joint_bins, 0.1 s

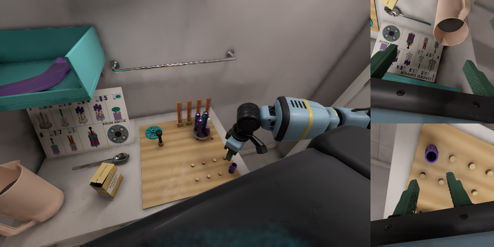R joints 68 72 -80 124 72 -79 27, 329 -336 126, 1 0 -100, -44 90 0, 46. L joints 95 76 -52 131 -88 103 -127, 355 348 431, 42 0 -91, 0 100 0, 110. Torso joints 515. Base. Camera 90 -30 642, 65 -26 -71, -37 -93 0

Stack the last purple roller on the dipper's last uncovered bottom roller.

125 130 126 129 125 132 121 108 128 128 128 128 128 128 128 255 128 128 128 128
